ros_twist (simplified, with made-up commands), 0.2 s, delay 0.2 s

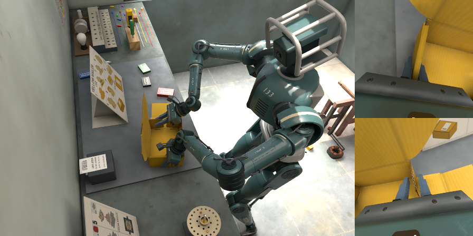R 554 -103 69, 83 1 -56, 1 -100 -1, 24. L 533 123 39, 44 -1 -90, -2 -100 0, 11. Base. Camera 545 847 1148, -6 -67 -74, -100 7 2

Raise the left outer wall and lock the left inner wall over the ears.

right_twist: {linear: {x: 0.000, y: 0.000, z: 0.000}, angular: {x: 0.00, y: 0.00, z: 0.00}}
right_gripper: {position: 0.024}
left_twist: {linear: {x: -0.003, y: -0.003, z: -0.039}, angular: {x: -0.01, y: 0.02, z: 0.00}}
left_gripper: {position: 0.015}
cmd_vel: {linear: {x: 0.000, y: 0.000}, angular: {z: 0.00}}
